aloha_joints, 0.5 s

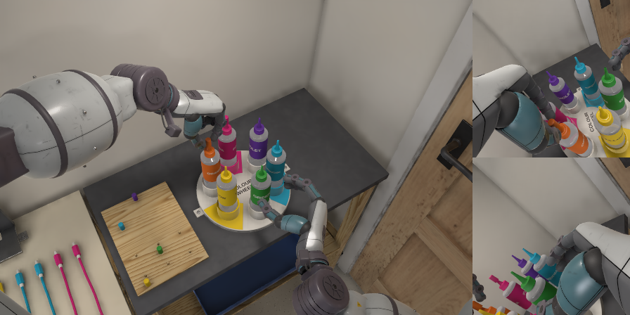R joints 23 16 -50 126 -56 -70 142, 579 45 962, 83 51 -20, 52 -85 0, 63, tips 21 16 153, 34 99 154, 9 99 154. L joints 130 52 -122 102 115 -37 -25, 719 186 1026, -2 -1 -100, -50 87 0, 5, tips 21 -41 153, 24 -77 154, 9 -56 79. Torso joints 494. Base. Camera 129 215 1757, 58 -10 -81, -18 -98 -1
[2.261, 0.911, -2.123, 1.772, 2.007, -0.642, -0.442, 0.04, 0.021, -0.041, 0.153, 0.024, -0.077, 0.154, 0.009, -0.056, 0.079, 0.407, 0.276, -0.880, 2.202, -0.976, -1.220, 2.484, 0.53, 0.021, 0.016, 0.153, 0.034, 0.099, 0.154, 0.009, 0.099, 0.154, 0.494, 0.000, 0.000, 0.000]

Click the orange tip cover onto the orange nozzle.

[2.268, 0.914, -2.118, 1.775, 2.009, -0.651, -0.439, 0.07, 0.021, -0.038, 0.153, 0.024, -0.079, 0.154, 0.009, -0.056, 0.089, 0.407, 0.276, -0.880, 2.202, -0.976, -1.220, 2.484, 0.53, 0.021, 0.016, 0.153, 0.034, 0.099, 0.154, 0.009, 0.100, 0.154, 0.494, 0.000, 0.000, 0.000]
